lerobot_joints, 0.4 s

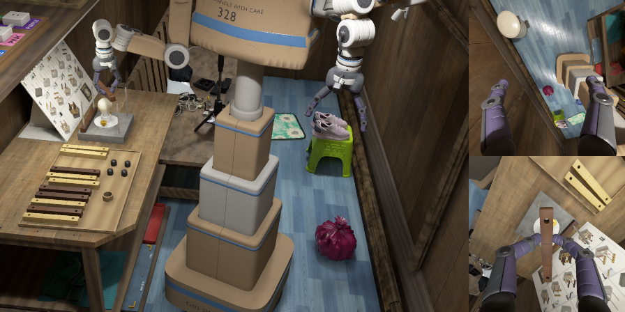R joints 3 -6 60 118 -14 -114 -13, 184 -492 203, -1 -1 -100, 82 -57 0, 13, tips 0 -15 145, 0 15 145. L joints 129 45 -125 92 -84 26 -140, 400 394 467, 0 0 -100, 0 -100 0, 126, tips 0 75 146, 0 -74 147. Torso joints 734. Base. Camera 1545 561 1113, -76 -29 -57, -41 91 7
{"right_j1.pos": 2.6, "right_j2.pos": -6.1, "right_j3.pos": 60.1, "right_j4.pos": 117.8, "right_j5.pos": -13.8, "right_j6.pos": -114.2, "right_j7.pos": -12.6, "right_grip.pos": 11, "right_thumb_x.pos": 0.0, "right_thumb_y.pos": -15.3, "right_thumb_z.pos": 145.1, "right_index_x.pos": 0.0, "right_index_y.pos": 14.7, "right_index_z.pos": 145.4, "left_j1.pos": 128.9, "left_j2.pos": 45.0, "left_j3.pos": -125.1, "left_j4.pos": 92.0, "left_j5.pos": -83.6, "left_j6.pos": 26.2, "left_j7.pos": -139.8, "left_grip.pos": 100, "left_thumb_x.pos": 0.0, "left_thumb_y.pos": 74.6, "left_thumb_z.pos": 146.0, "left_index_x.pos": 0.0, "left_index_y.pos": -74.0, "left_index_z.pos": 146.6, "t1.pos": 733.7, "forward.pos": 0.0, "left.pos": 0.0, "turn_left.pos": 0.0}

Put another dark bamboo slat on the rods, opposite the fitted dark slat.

{"right_j1.pos": -1.5, "right_j2.pos": -6.2, "right_j3.pos": 55.2, "right_j4.pos": 119.4, "right_j5.pos": -8.5, "right_j6.pos": -114.0, "right_j7.pos": 15.2, "right_grip.pos": 0, "right_thumb_x.pos": 0.0, "right_thumb_y.pos": 8.2, "right_thumb_z.pos": 133.3, "right_index_x.pos": 0.0, "right_index_y.pos": -19.2, "right_index_z.pos": 126.5, "left_j1.pos": 128.9, "left_j2.pos": 45.0, "left_j3.pos": -125.1, "left_j4.pos": 91.9, "left_j5.pos": -83.6, "left_j6.pos": 26.2, "left_j7.pos": -139.9, "left_grip.pos": 100, "left_thumb_x.pos": 0.0, "left_thumb_y.pos": 74.6, "left_thumb_z.pos": 146.0, "left_index_x.pos": 0.0, "left_index_y.pos": -74.0, "left_index_z.pos": 146.6, "t1.pos": 733.7, "forward.pos": -0.1, "left.pos": -0.1, "turn_left.pos": 0.0}
